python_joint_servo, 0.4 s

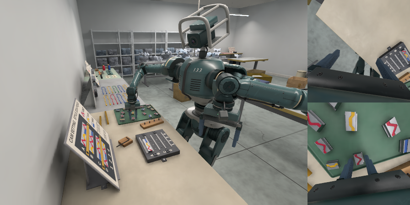R joints 75 76 -102 120 -107 69 156, 342 -333 27, 0 1 -100, -94 33 1, 34. L joints 136 90 -122 133 -80 100 -113, 297 349 232, 0 0 -100, 39 -92 0, 110. Torso joints 421. Base. Camera 752 634 574, -49 -79 -38, -85 53 0
right.servo_j([1.307, 1.327, -1.777, 2.087, -1.862, 1.203, 2.729])
right.gripper.move(0.034)
left.servo_j([2.377, 1.566, -2.122, 2.316, -1.396, 1.751, -1.972])
left.gripper.move(0.110)
torso.move(0.421)
base.move(0.000, 0.000, 0.000)

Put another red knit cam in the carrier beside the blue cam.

right.servo_j([1.297, 1.324, -1.780, 2.083, -1.876, 1.189, 2.734])
